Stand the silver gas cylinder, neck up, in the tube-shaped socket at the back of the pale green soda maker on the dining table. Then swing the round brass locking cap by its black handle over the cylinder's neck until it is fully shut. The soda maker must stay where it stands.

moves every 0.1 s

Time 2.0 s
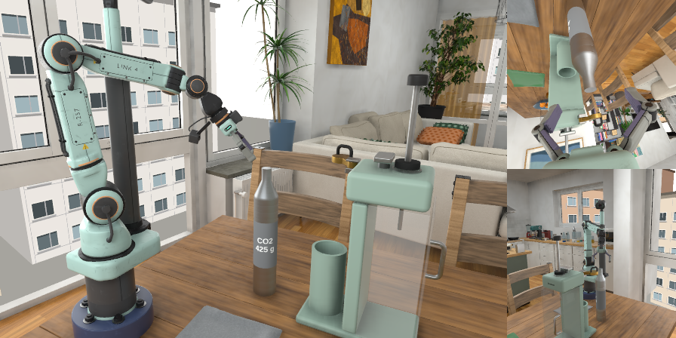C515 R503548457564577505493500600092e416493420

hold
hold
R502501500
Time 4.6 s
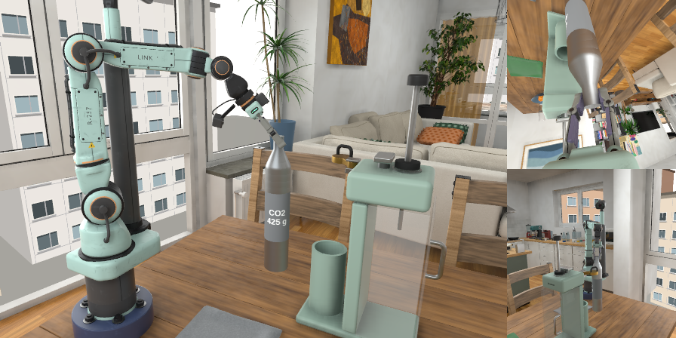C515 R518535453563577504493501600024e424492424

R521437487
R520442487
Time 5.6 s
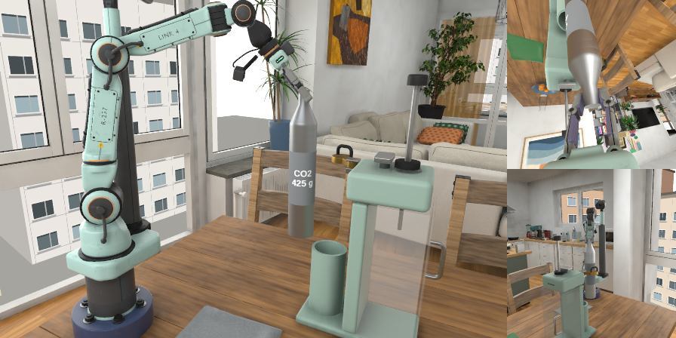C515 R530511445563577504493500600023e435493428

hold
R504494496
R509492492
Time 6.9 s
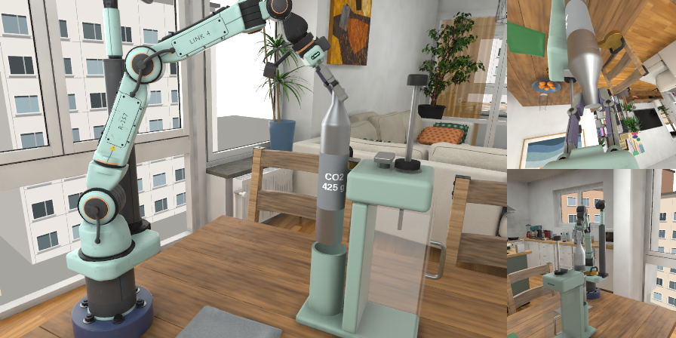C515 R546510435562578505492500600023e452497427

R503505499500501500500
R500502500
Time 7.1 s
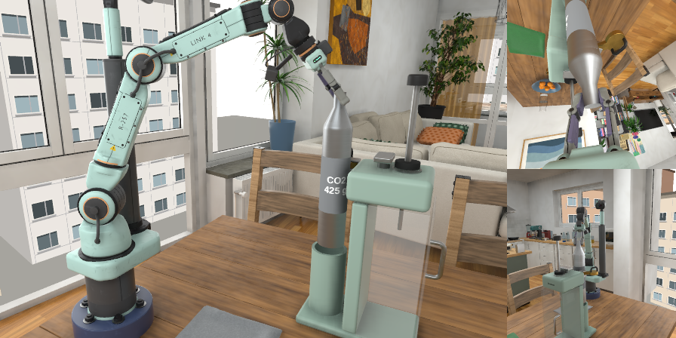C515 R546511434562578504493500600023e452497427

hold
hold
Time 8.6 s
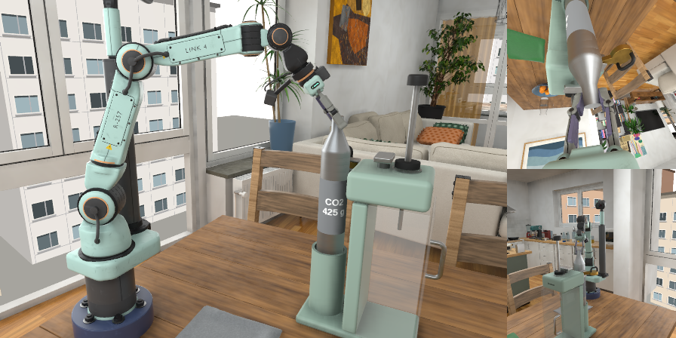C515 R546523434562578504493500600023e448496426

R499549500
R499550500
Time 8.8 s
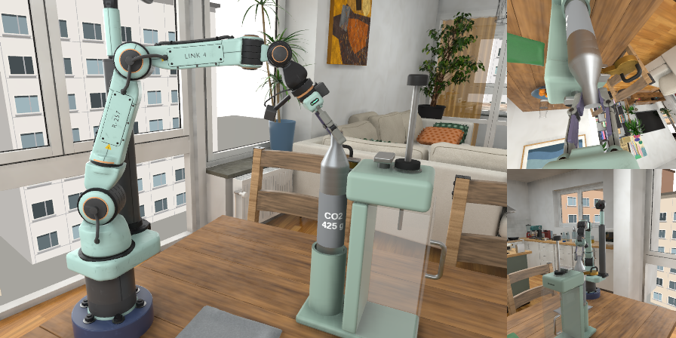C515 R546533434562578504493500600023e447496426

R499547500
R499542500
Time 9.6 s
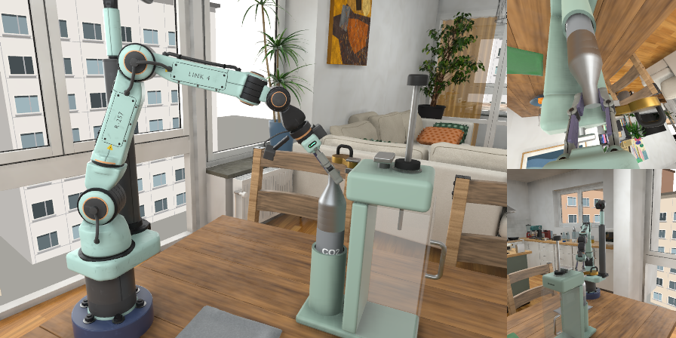C515 R546552434562578504493500600023e449496426

R499497500
hold
R500500500500500500519
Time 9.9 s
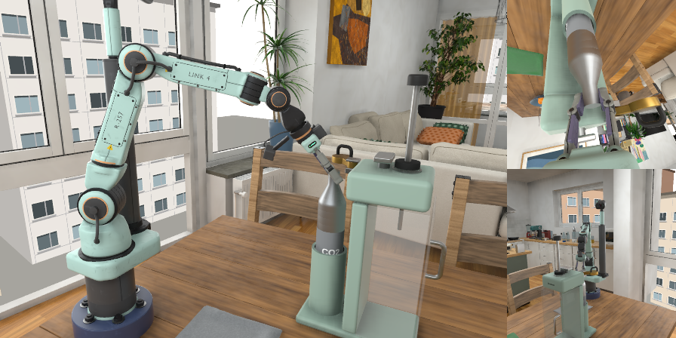C515 R546552434562578504493500600023e449496426

hold
R500499500
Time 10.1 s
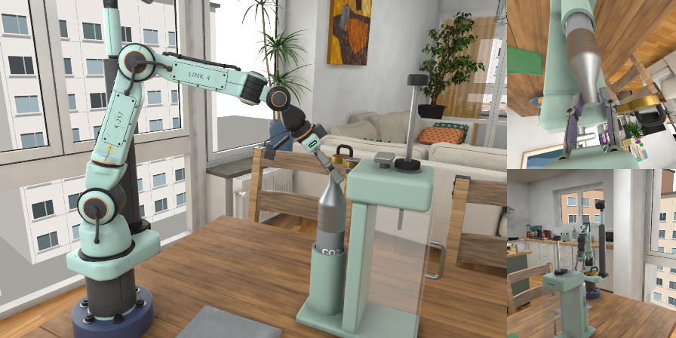C515 R546552434562578504493500600028e449496426

hold
hold
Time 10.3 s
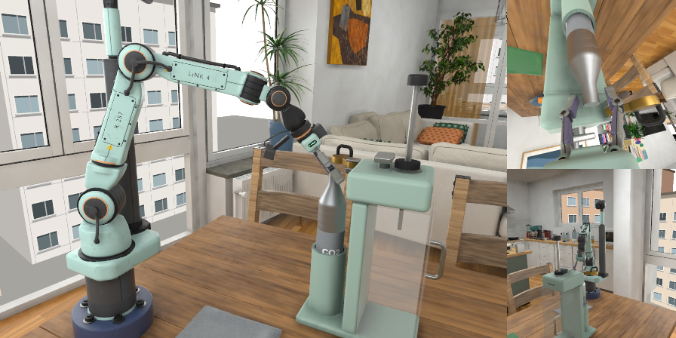C515 R546552434562578504493500600043e449496426

hold
R496496500
R489486499
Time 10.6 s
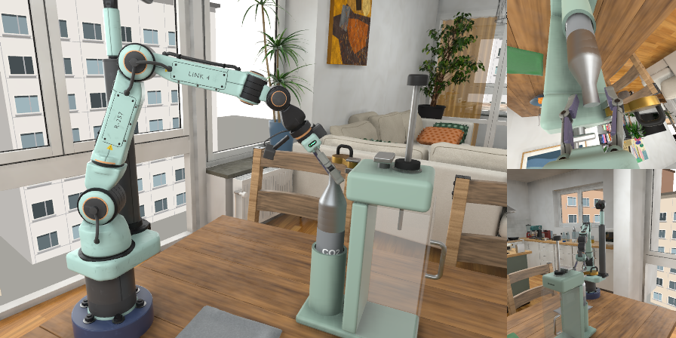C515 R546552434562578504493500600043e449496426

R485475500502502501500
R485467501504505502500
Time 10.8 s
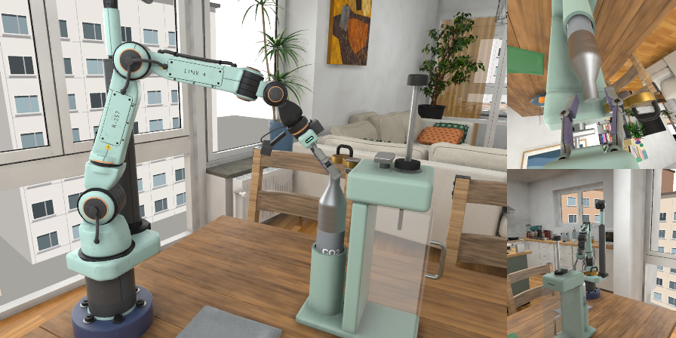C515 R544548434562578504493500600043e446495426

R491467504507510503500
R497472507510515504500
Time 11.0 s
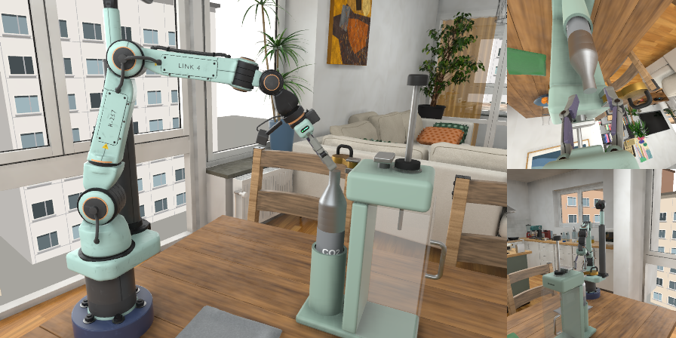C515 R542543434561579504497497600043e444495426

R502478511512518504497
R505483514513519504500
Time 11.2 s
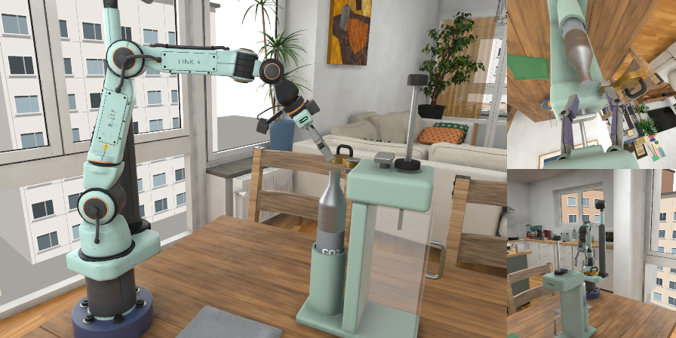C515 R542539436560580503507491599043e444495426

R506486516514519504486
R507488517514519505500
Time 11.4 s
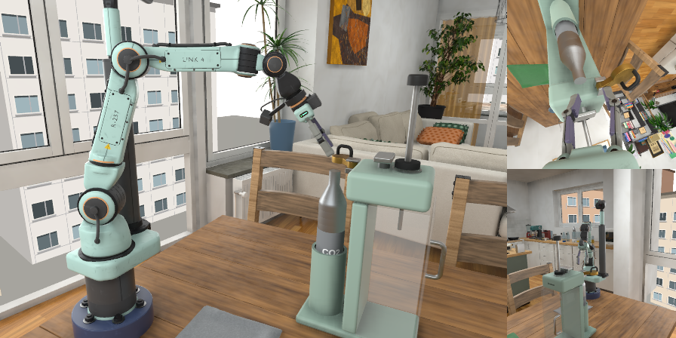C515 R542537438558581503517484597030e446495427

R508489519514520505488
R509490520514520505500
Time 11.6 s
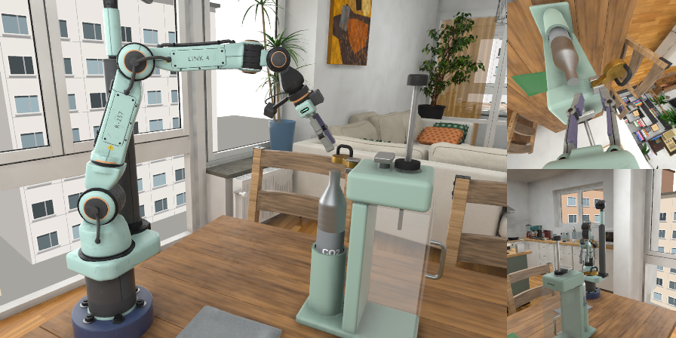C515 R544535441556583504528477593021e449496428

R509490521514520504500
R509491521514519505500
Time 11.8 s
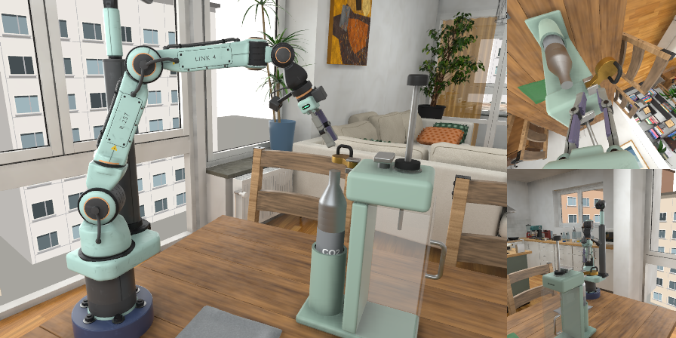C515 R545533444555584504539471587019e452497429

R510492522513519505500
R511493523513519505500
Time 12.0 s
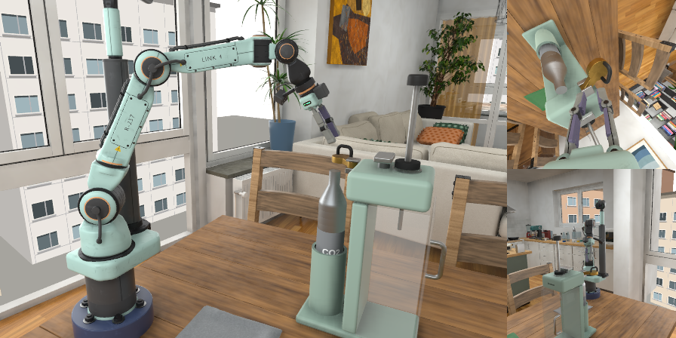C515 R546532447553585504546467582019e455499430

R512496522513519504500
R513502520512517504500
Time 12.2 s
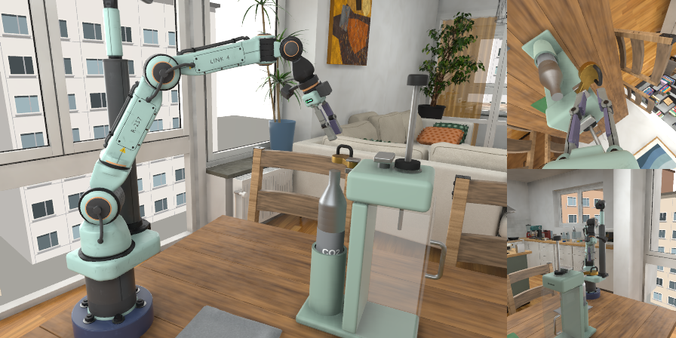C515 R548531450551586505555463575019e459501433

R512505515509513503500
R508506509506508502500
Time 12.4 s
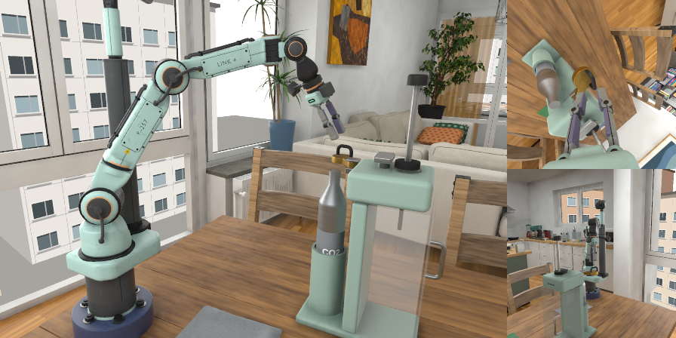C515 R550532454550587506564459565019e463503434

hold
hold
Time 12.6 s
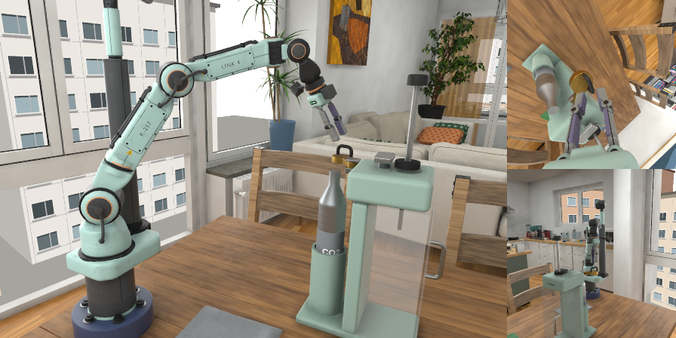C515 R551532455549587506566458562019e464504435

hold
hold
R504506500
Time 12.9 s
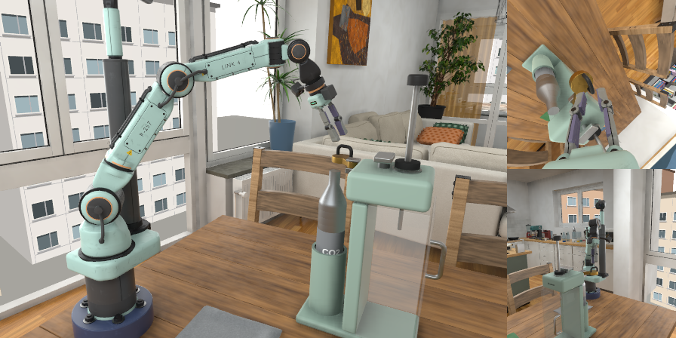C515 R551532455549587507567458561019e464504435

R508513501
R510519501
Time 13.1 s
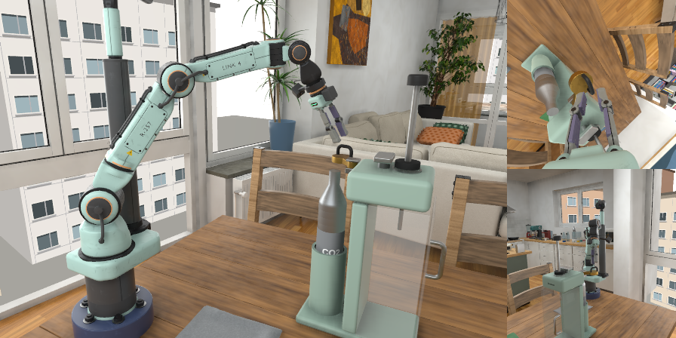C515 R552534455549587506566457561019e464504435

R510519501
R508514501
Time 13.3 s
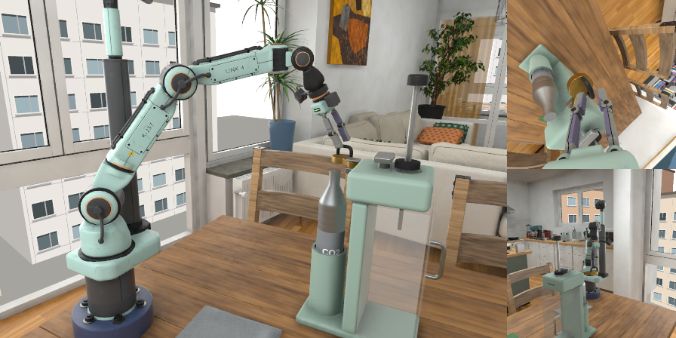C515 R554537455549587507566458562019e466505434

R505509500
hold
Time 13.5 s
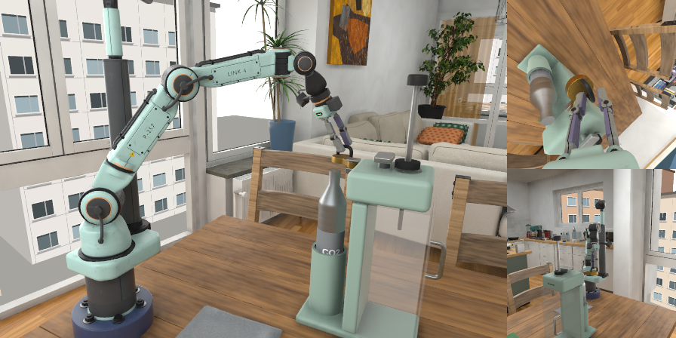C515 R555539455549587506566458562019e467506434

R501502500
hold
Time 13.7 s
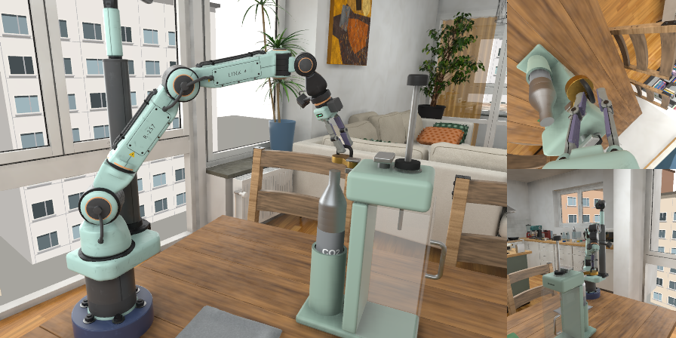C515 R555539455549587506566458562019e467506434

R500500500500500500488
R500500500
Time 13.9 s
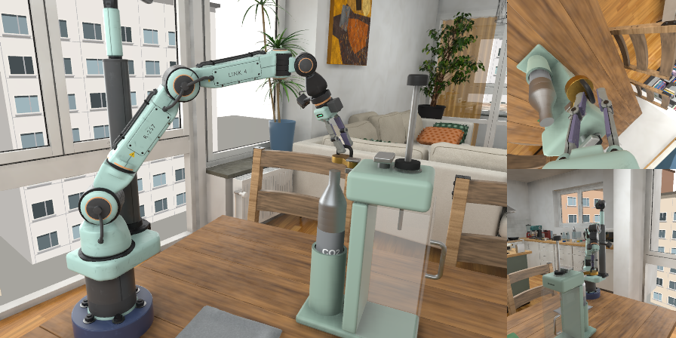C515 R555539455549587507566458562019e467506434

hold
hold
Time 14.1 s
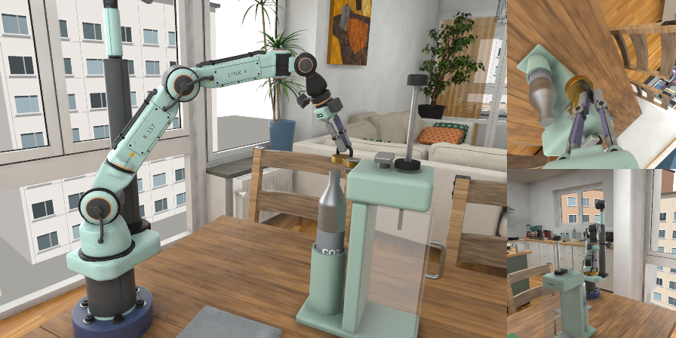C515 R555539455549587506567458561008e467506434

hold
R501500500500500500497
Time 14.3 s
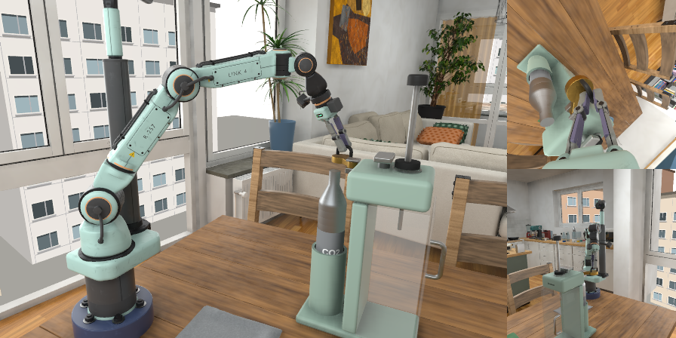C515 R555539455549587506567458561008e467506434

hold
hold
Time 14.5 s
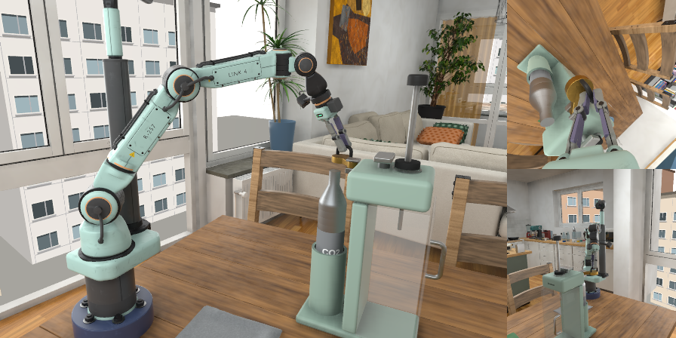C515 R555539455549587506567458561008e467506434

hold
R497500500496493500500
R493500499491486500500
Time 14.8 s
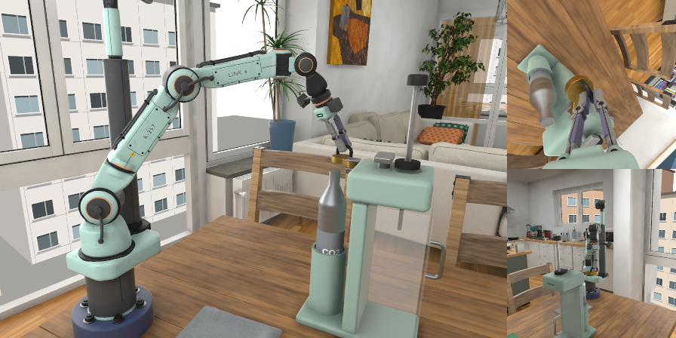C515 R555539455549587506567458562008e467506435

R489500498488479501500
R488500497486477501500
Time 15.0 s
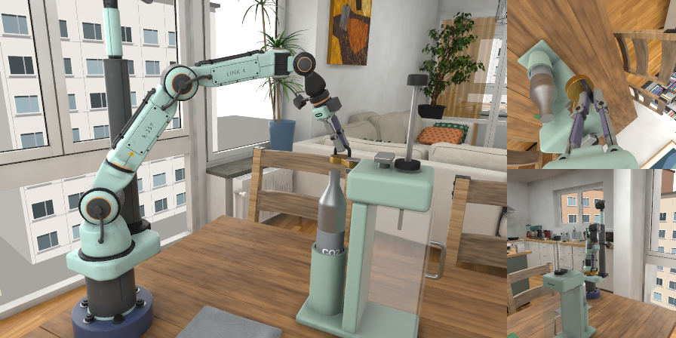C515 R554539455548588506560462570008e466505435

R489500496487476501500
R489500495487476501500
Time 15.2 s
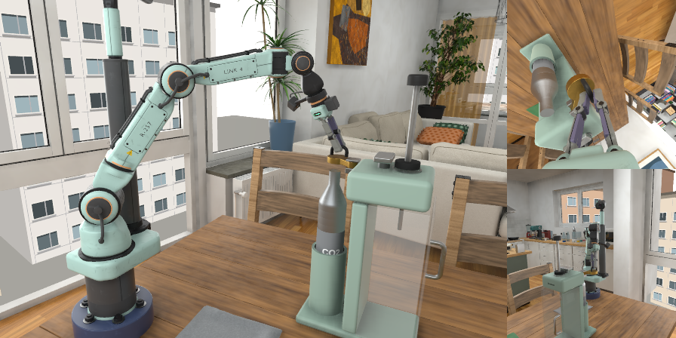C515 R552539454546588506551468580008e464504434

R490500495487476502500
R490500494487476502500
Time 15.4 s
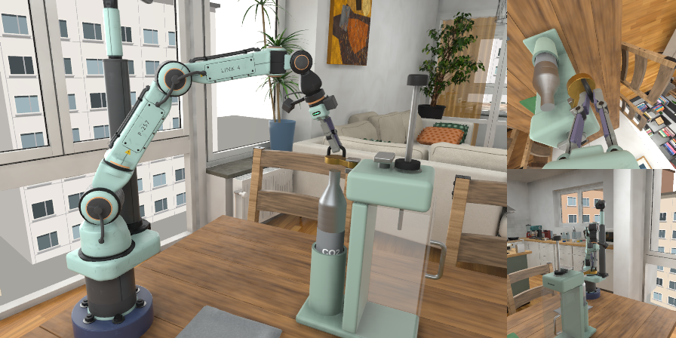C515 R550539454545589506540474588008e463503434

R491499493487476502500
R491499493487475501500
